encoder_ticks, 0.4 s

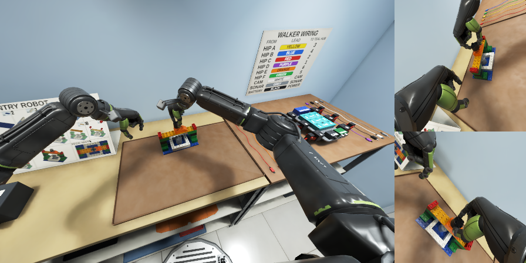R joints 80 13 -70 76 58 -72 30, 595 33 151, -2 0 -100, 86 51 -1, 15, tips 15 26 124, 15 66 125, 7 45 62, -10 42 56, -22 42 51. L joints 72 52 -60 101 74 -71 12, 537 203 165, 0 -1 -100, -83 56 -1, 25, tips 15 -19 124, 15 -75 126, 6 -44 74, -10 -40 66, -21 -39 60. Torso joints 393. Base. Camera 107 -7 547, 72 -9 -69, -12 -99 0
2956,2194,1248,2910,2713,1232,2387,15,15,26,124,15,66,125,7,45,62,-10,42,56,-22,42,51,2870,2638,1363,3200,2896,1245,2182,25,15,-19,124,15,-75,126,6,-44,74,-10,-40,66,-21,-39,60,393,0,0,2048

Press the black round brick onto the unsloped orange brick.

2950,2191,1244,2906,2704,1243,2390,0,17,48,117,18,45,118,7,45,63,-10,42,57,-21,42,51,2870,2638,1363,3200,2896,1246,2182,25,15,-19,124,15,-75,126,6,-44,74,-10,-40,65,-21,-39,59,393,0,0,2048
